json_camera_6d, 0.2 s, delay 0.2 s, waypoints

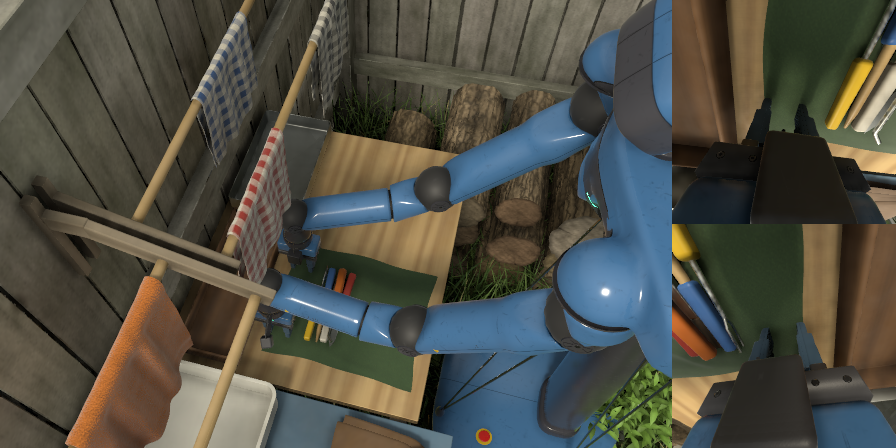R -84 100 1607, 4 53 85, -96 -22 18, 36. L -135 249 1516, 4 53 85, 96 21 -18, 36. Base. Camera 1423, -5 -53 -85
{"right": {"position": [-0.084, 0.100, 1.607], "rotation": [-0.280, 0.820, -0.499, -0.959, -0.219, 0.179], "gripper": 0.036}, "left": {"position": [-0.135, 0.249, 1.516], "rotation": [0.271, -0.822, 0.500, 0.961, 0.207, -0.181], "gripper": 0.036}, "base": [0.000, 0.000, 0.000]}

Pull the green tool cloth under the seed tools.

{"right": {"position": [-0.079, 0.104, 1.609], "rotation": [-0.274, 0.820, -0.503, -0.961, -0.210, 0.180], "gripper": 0.020}, "left": {"position": [-0.130, 0.252, 1.519], "rotation": [0.280, -0.819, 0.500, 0.959, 0.213, -0.187], "gripper": 0.020}, "base": [0.000, 0.000, 0.000]}
